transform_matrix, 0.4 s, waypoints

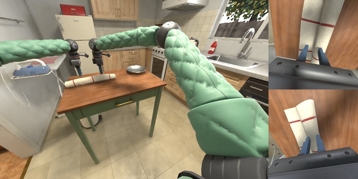R 925 -75 942, 1 0 -100, -100 -2 -1, 21. L 956 86 939, 0 0 -100, -100 -2 0, 34. Base. Camera 147 -37 1239, 76 -35 -55, -41 -91 1
right matrix: 0.024 -1.000 0.006 0.925 -1.000 -0.024 -0.004 -0.075 0.004 -0.006 -1.000 0.942; gripper: 0.021
left matrix: 0.024 -1.000 -0.005 0.956 -1.000 -0.024 0.005 0.086 -0.005 0.005 -1.000 0.939; gripper: 0.034
base: 0.000 0.000 0.000

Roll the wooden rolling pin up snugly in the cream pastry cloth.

right matrix: 0.024 -1.000 -0.001 0.905 -1.000 -0.024 -0.005 -0.076 0.005 0.002 -1.000 0.943
left matrix: 0.017 -1.000 -0.011 0.902 -1.000 -0.017 0.000 0.084 0.000 0.011 -1.000 0.942; gripper: 0.021
